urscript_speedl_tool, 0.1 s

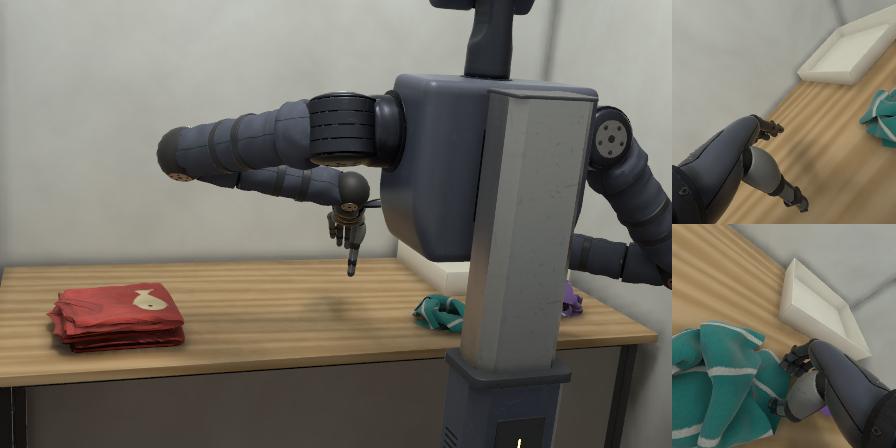R 366 589 1658, 0 100 1, -6 -1 100, 46, tips 15 16 124, 21 77 126, 4 77 125, -13 78 121, -28 80 109. L 68 473 1608, 0 98 21, -3 21 -98, 96, tips 15 12 123, 21 -105 125, 4 -106 125, -13 -107 122, -28 -103 103. Base. Camera 610, 2 24 97, 100 -7 0

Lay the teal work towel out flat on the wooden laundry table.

speedl(in_tool([-0.001, -0.001, 0.016, 0.00, 0.00, 0.00]), a=5) # right
rq_move(132) # right
set_thumb([0.000, 0.000, 0.000]) # right
set_index([0.000, 0.000, 0.000]) # right
set_middle([0.000, 0.000, 0.000]) # right
set_ring([0.000, 0.000, 0.000]) # right
set_little([0.000, 0.000, 0.000]) # right
speedl(in_tool([0.000, 0.000, 0.000, 0.00, 0.00, 0.00]), a=5) # left
rq_move(0) # left
set_thumb([0.000, 0.000, 0.000]) # left
set_index([0.000, 0.000, 0.000]) # left
set_middle([0.000, 0.000, 0.000]) # left
set_ring([0.000, 0.000, 0.000]) # left
set_little([0.000, 0.000, 0.000]) # left
set_base([0.000, 0.000, 0.00])
